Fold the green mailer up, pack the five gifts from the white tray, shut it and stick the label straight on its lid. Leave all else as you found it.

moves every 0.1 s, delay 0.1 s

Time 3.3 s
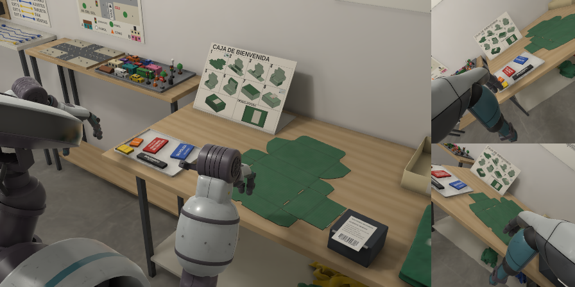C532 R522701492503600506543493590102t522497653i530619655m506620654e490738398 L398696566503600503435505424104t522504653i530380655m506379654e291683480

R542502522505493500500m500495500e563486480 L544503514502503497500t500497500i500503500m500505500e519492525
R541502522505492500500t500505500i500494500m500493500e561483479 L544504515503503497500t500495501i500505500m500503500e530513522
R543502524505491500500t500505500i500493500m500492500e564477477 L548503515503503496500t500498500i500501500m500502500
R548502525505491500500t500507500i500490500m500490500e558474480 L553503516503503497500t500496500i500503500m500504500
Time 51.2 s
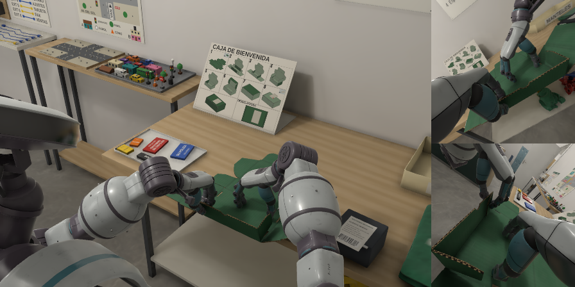C532 R532725509500600501422499563085t521505653i530610654m506610654e553692387 L493719505511598515441518421003t522451651i530427654m506430653e375734475

L499501505496500501500t500501500i499500500m500499500
L499499507495500501500i500499500
Rm500502501 L498498508495500501500t499499500i500501500m500501500
L497497509495500501500t499498499i501500500m500500499e501495507
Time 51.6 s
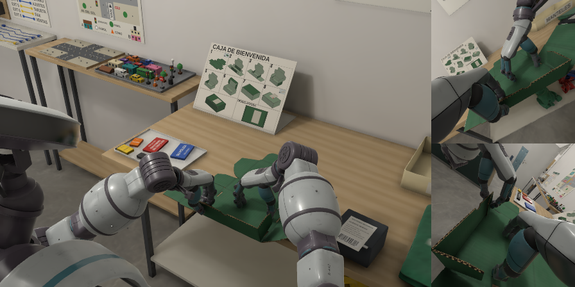C532 R532725509500600501422499562085t521505653i530610654m506610654e553692387 L492718506510599509441513420006t523454652i530425654m506429653e376733476

Rt500502501 L497496509496500500500t499499499m500499500
L496496510497500499500t499502499i500496500m500495500
Rm499502501 L493496511499499497500t499502500i499498500m500497501
L489496512502499495500t499505500i499495500m500495501
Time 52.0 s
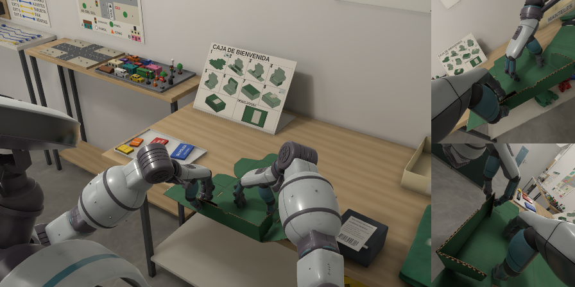C532 R532725509500600501422499563084t521505654i530610655m506610654e553692387 L490716509512599505442511420013t523457652i530422655m506426653e375732478

L485496514504499493500t498504501m500498501
L482496513506500492500t498508500i500494499m500494500
Rm499503501 L479494511508501491500t499505501i501499500m500498500
L481493510509506492500t500506500i501497500m500495500
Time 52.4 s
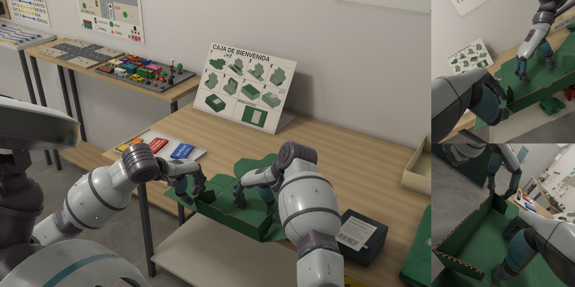C532 R532725509500600501422499562084t521505654i530610655m506610654e553692387 L481713515524596515443526422025t521465653i530418654m506421654e362734475

L486492512508514493500t501502501
L492491515507522493500t501505500i500495500m500493500e450479510
Rt500500499m500502501 L496491516505528494500t500501500i500498500m500498500
R500508500499502500500i500499500m500500501 L498490517504531494500t500504500i500496500m500496500
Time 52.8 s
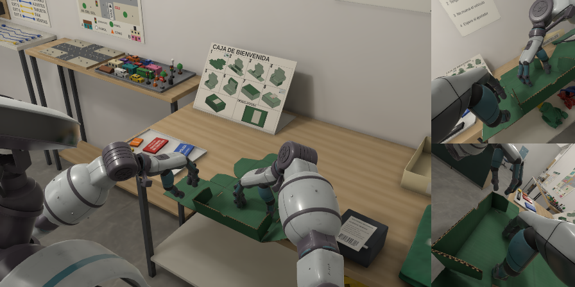C532 R532725509500600501422499562084t521505654i530610655m506610654e553692387 L479708519536592515427537443033t522468653i530414654m506416654e343726479

R499497499499505500500t500503500i500496500m500498500 L499489518504531494500t500502500
R496492497499513499500t501510501i500492500m500495500 L500489518504531494500t500505500i500495500m500495500
R493491495500522499500t501513500i500491500m500494499 L500489518503530494500t500507500i500493500m500493500e487468522
R490495492501529500500t501512500i500492500m500494500 L501489519503529494500t500504500i500497500m500497500e503479519
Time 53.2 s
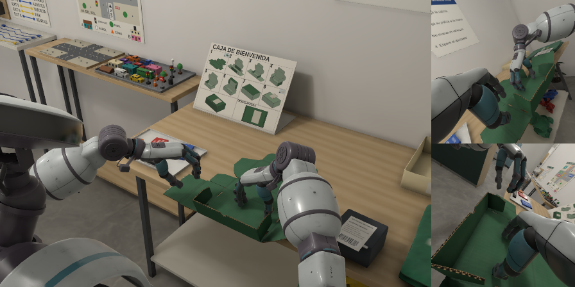C532 R530723508501600500435500576071t522513654i530603655m506606654e555693382 L479704526546589503413546482042t521473653i530409654m506411654e332711490

R490498491501532501500t500498500i500503500m500500501 L504490521503527494500t500505500i500496500m500495500
R489499492501533501500t500495500i500503500m500500501 L509493524503525495500m500498500
R489499493501533500500e502508482 L513496528502523496500t500506500i500494500m500494500
R489499492502532500500t500500499i500498500m500498500 L518500532502517497500t500508500i500492500m500493500
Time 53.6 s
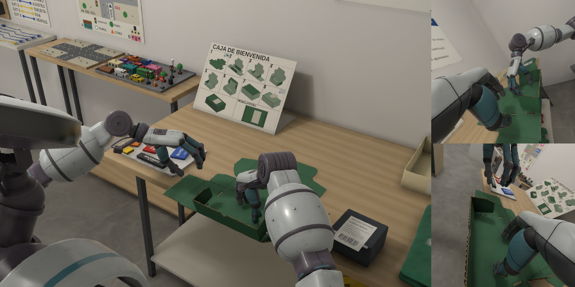C532 R526722505500600500477500597071t522513653i530604655m506604655e556697373 L482700535551585489416552516052t521478653i530405654m506406654e343708497

R490500492502530500500t500501500 L524504537501510499500t500510500i500490500m500490500
R492505494501524500500m500498499 L530509541500504500500t500508500m500492500
R495512497500513500500 L533511544i500497500
R499514499500505500500 L530517539
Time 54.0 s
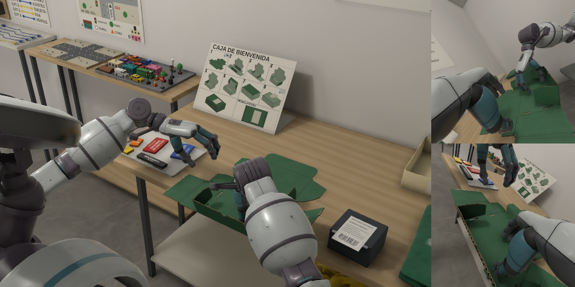C532 R522724503501600502510498599068t522513653i530602655m506602654e553702371 L494703551551584484419554524071t521487653i530395654m506396654e364705503

L524521529
R500503499t500501500 L517529515
L512535505
L507531499e503509494
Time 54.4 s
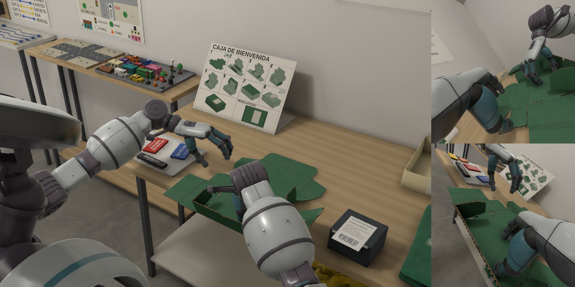C532 R522725502501600502511498599068t521514653i530602655m506602654e553703371 L502714559551584484419554524072t521488653i530396654m506396654e376706503

Rt500501500 L502517499e498504498
hold
L500500500
hold
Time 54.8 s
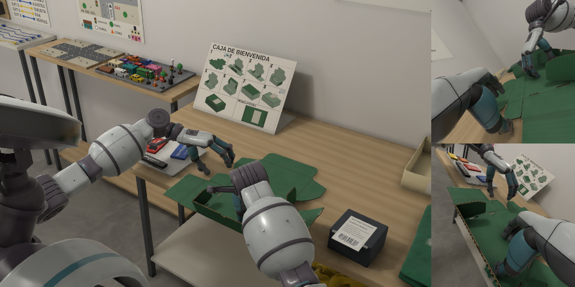C532 R522725502501600502511498599068t521514653i530602655m506602654e553703371 L503718559551585485419553524072t521488653i530396654m506396654e375707502

hold
hold
L499500499
hold
hold
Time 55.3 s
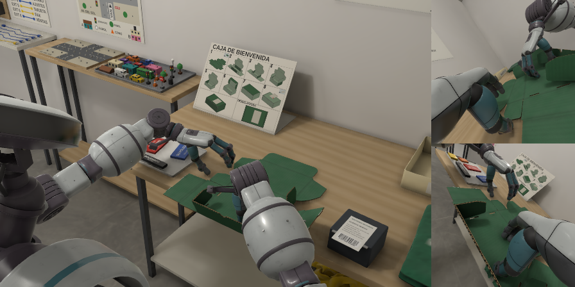C532 R522725502501600502511498599068t521514653i530602655m506602654e553703371 L503718558551585485419553524072t521488653i530396654m506396654e375707502

Ri501499500
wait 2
R499503499504500497500
R498503498508500494500t500501500i500499500
R497503496510499493500
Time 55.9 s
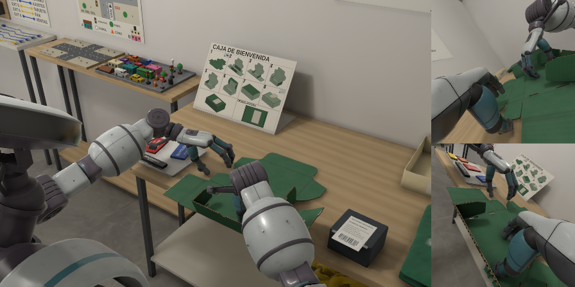C532 R522725502505600507512492599068t521513653i530601655m506602654e553704368 L503718558551585485419553524072t521488653i530396654m506396654e375707502

R498503496510499493500
R498503497510499492500t500502500
R498503497510500493500 L501500499
R498503498507500495500 L507500496
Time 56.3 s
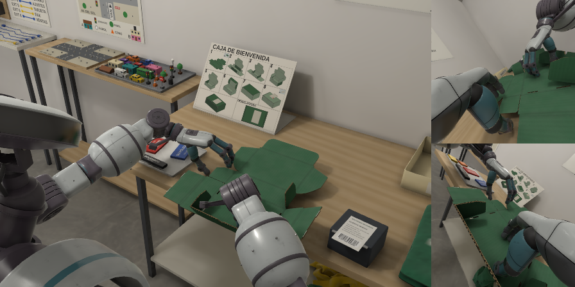C532 R522725501514597519510479597067t521514653i530601655m506602654e552708361 L503718558551585485419553524072t521488653i530396654m506396654e375707502

L514500492
L516496490
R501502501499500501500t501501500i500501500 L513491491
R502503503495500503500i499501500e504492507 L514486491501500501500
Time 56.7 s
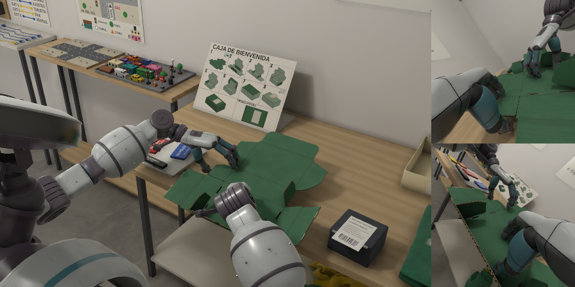C532 R521726501516596523509475596067t521514653i530601655m506602654e551709360 L508716554551585485419553524073t521489653i530396654m506396654e378707502

R503504504490500506500 L517485490501500502500
R504505505488500508500 L521487488501500505500
R504506505487500509500t501500500 L523492487501500507500
R505507505487500509500 L524496486502500508500
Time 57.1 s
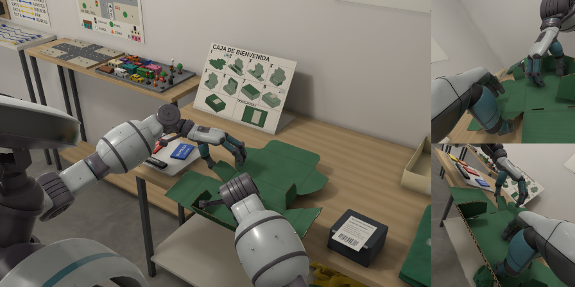C532 R522725502508599511511488599067t521515653i529602654m506602654e553704367 L514711550546587486416548525074t520490653i530396654m506396654e383703504

R504508505488500509500 L524500486503500509500t502497500i500501500
R503509503492500506500i500501500 L523504486503500509500
Rm500500501 L523508486502500509500i500502500m500502500
R501509500498500500500i501502501m500501501 L520514487502500510500t500496500m500501500
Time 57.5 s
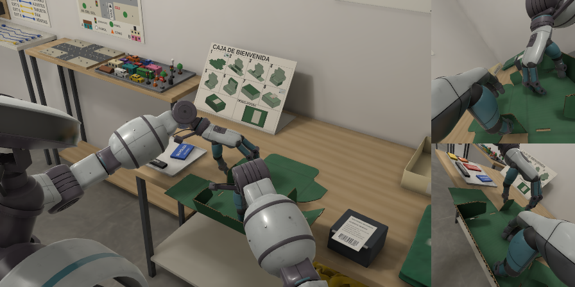C532 R523725503497600499511501599066t522514653i530600654m506601654e553702372 L523711544535593490411536527072t521488653i530396654m506396654e391699505

L518517489503500510500t500493500i500504500m500502500e516490503
Ri501503501 L514520492503500509500
Rm500502501 L510519495502500507500t501493500i500504500m500502500
L506514497t501493500i500505500m500504500
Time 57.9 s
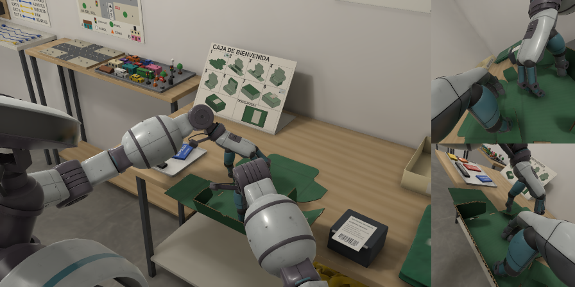C532 R523725503498600500511500599066t522515653i530600655m506601654e553702372 L529718539522597494407523528064t521483653i530400654m506398654e397696506

R500509500t499499500i500504500m499502501 Lt501493500i500505500m500504500
Lt500504500i500499500m500502500
Rm499503501
Ri500504500 Lt500508500
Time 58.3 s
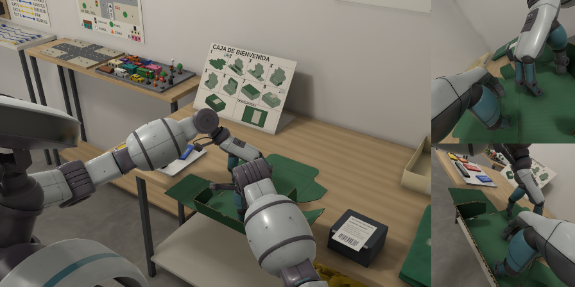C532 R523725503498600500511500599066t521515653i530601655m506601654e553702372 L530720539520598494406521528057t522479653i530403654m506401654e397696506

Ri500505500 Lt500506500
hold
Lt500503501
Lt500501501
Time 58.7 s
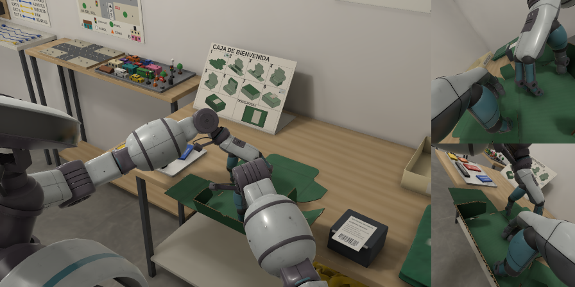C532 R522725503498600500511501599067t521515653i530602654m506601654e553702372 L530720539520598494406521528064t521486653i530401654m506401654e397696506

Rt500498501m500503502 L501503502
Lt500499500
Lt500499500
R501509500t500498500i500499500 Lt499498500
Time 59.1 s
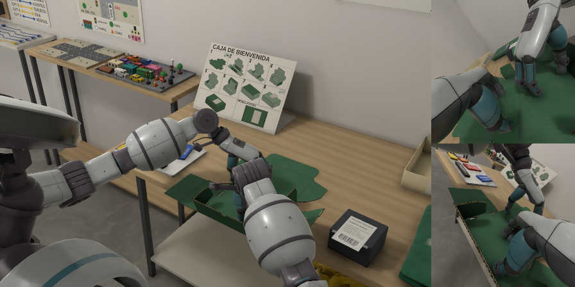C532 R523725503498600499511501599068t521514654i530605655m506601654e553702372 L530720539520598494406521528065t522486654i530401654m506401654e398696506

Rt500499500i500499500m500503501
Rt500503499i500497500m500500501 L498494503500500499500t499498500
Rt500506499i500496500m500499500 L493480507499500498500t499497499
L486469512i500501500m500501500
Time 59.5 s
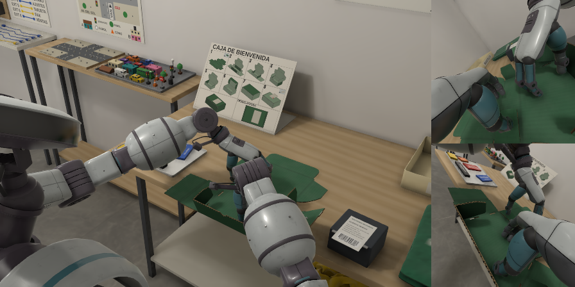C532 R523725503498600499511501599065t521517653i530604655m506600654e553702372 L528715541521597494407522528062t521483653i530401654m506401654e396695506

Ri500496500 L481466515499503502500t500497500i500503500
Rt500501500 L480475518499508508500t501492500i500507500m500504500
Rm500501500 L484487519498515513500t501485498i500511499m500506499
Rt500499500i500497500 L488498519496519516500t500499500i500501500m500502500
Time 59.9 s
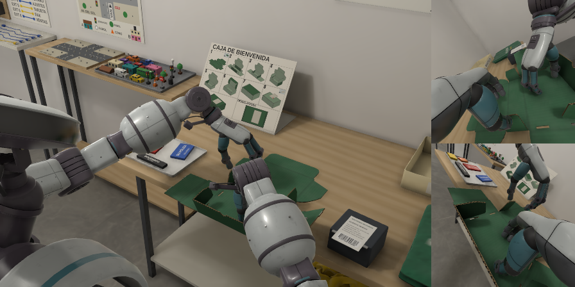C532 R523725503498600499512501599064t521518653i530604654m506600654e553702372 L520706548509599490410512541045t522473652i530410654m506406654e399685511

Rt500498500 L491502518496521516500t500502500i500499500
Ri500498500 L492503514496519515500t499505501m500501501
L496501507498511510500
Rt500498500 L499500503500504504500
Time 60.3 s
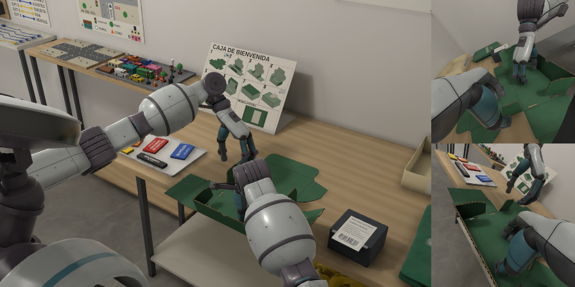C532 R523725503497600499511501599064t522518653i530604654m506600654e553702372 L516706552491599486419501559051t521477653i530407654m506407655e417669511

hold
Rm500501501
L501501500500500501500
Lt500499500m500501500
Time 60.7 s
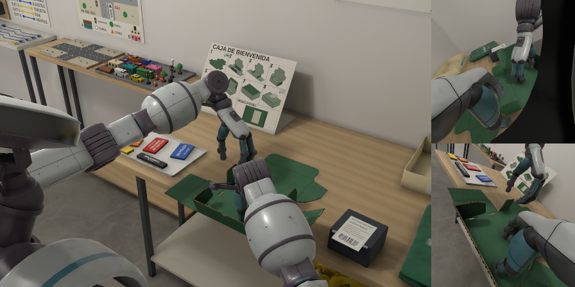C532 R523725503498600499512501599065t521517653i530604654m506600654e553702372 L516706552490599486419500559050t521477653i530407654m506407655e418668511

L501508499499500501500t500495500i500503500m500505500
Rt500497501 L502518499498501501500i500505500m500505500
L502526498497501502500t500495500i500508500m500505500
L502526498497501502500t500496500i500504500m500505500
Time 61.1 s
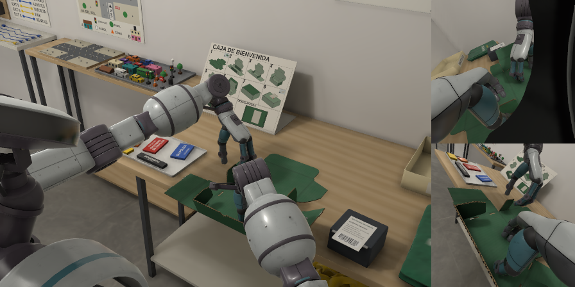C532 R523725503498600499512501599065t522517653i530604654m506600654e553702372 L516712551488598484420500560041t521473653i530412654m506412655e420670509

L501519499498501502500t500496500i500504500m500505500
Lt500496500i500503500
L501502500t500500499i500499500m500501500
Lt500495499i500503499m500502499
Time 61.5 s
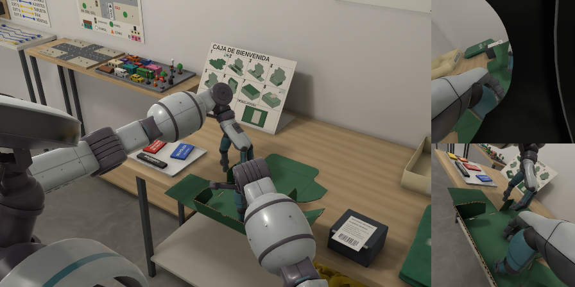C532 R523725503498600499511501599065t522517653i530604654m506600654e553702373 L516717551487597482421500561032t521469653i530416654m506417655e423670508

Lt500499500i500501500m500502500
L500501501t500497501i500503501m500505500
Lt500498501i500502501
Lt500496500i500504500
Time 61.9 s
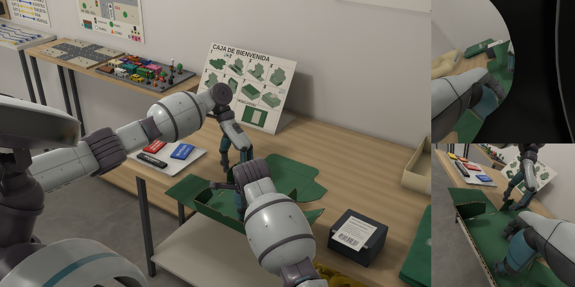C532 R523725503498600499511501599065t522517653i530604654m506600654e553702373 L516717551487597482421500561026t522466653i530418655m506421654e422670508

hold
Lt501490498i500507498m500504499
Lt500499500i500502500m499500500
Lt500498500i500501500m500501500
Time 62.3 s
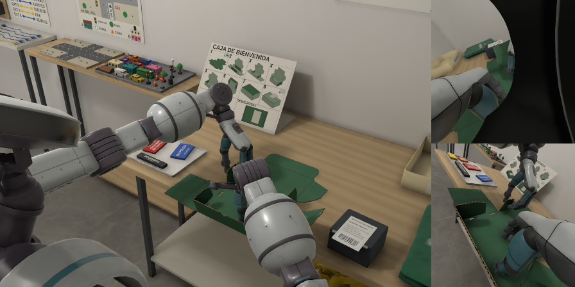C532 R523725503498600499511501599065t522517653i530604654m506600654e553702373 L516717551487597482421500561017t522460652i530423654m505423654e422670508

Lt499504501i500497501
Lt499499500i500501500m500504500
Lt500496500i500504500
Lm500503500
Lt500499500i500502500m501500500
